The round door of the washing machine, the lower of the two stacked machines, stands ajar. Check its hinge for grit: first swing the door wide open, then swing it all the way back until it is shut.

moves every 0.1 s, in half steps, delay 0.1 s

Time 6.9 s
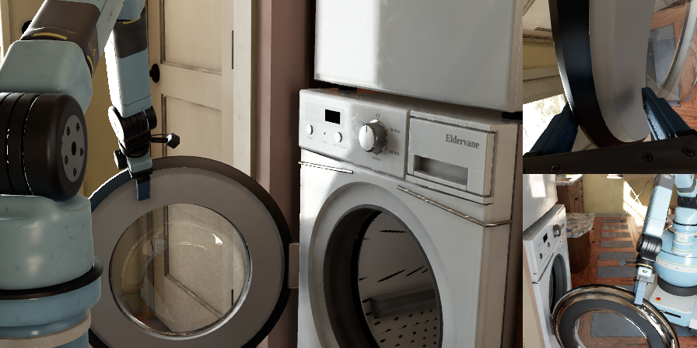C513 R430609710493578563541560431079e439482597

R520492440499494488500
R531490418500492482496
R539486405498490478491
R549486398498488476500
R557488399498488476495
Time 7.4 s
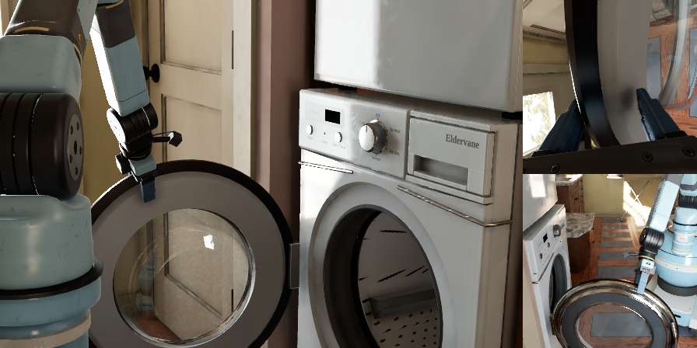C513 R436608693498578562552554434066e427472591

R559488401498486476500e459468470
R567490404498484476496e474472476
R573490408496482476500e480480480
R578492413496482474497e481488486
R584492419494482473500e485494493
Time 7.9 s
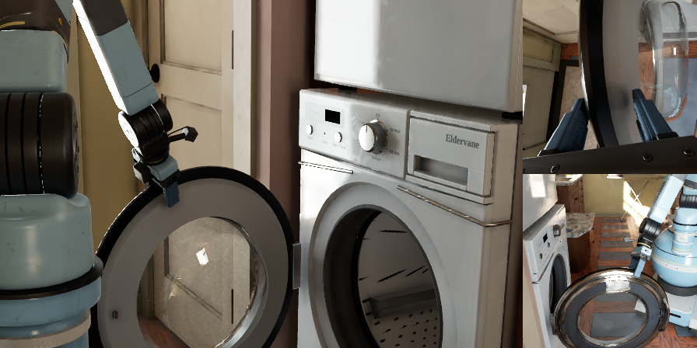C513 R452605667507579561571540442057e416464583

R587494424495482471500e488500499
R593494428493480469500e493506505
R596496432493480469497e497514512
R602498439491480469500e500520518
R603498447489480469500
